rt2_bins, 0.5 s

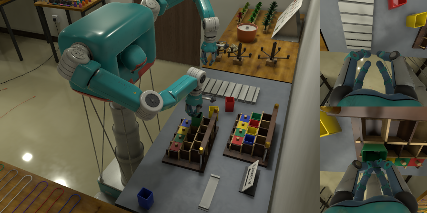R 373 64 123, -4 -3 -100, -59 -81 5, 1, tips 0 -7 121, 7 0 122, 0 8 122, -7 0 122. L 326 382 227, -1 0 -100, 80 -60 0, 23, tips 0 18 123, 18 0 123, 0 -18 123, -18 0 123. Base. Camera 784 -948 1045, -39 67 -62, 88 47 -5

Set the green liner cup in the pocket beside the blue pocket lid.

0 128 128 105 128 128 128 255 128 128 128 128 128 128 128 128 128 128 128 128 128 128 128 128 128 128 208 128 128 128 128 128 128 128 128 128 128 128 128 128 128 128
